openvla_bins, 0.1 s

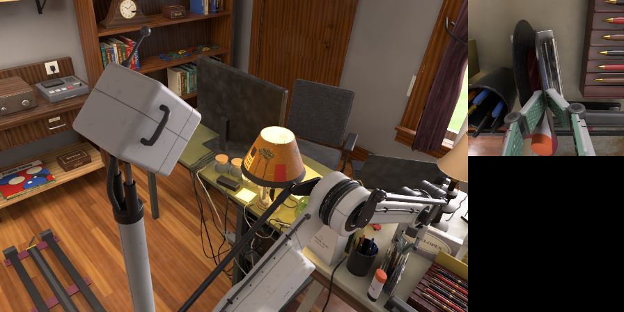R 592 330 1241, -5 83 56, 81 37 -46, 2. Base. Camera 1096, 5 -83 -56

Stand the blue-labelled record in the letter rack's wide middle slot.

128 126 127 128 128 128 33 128 128 128
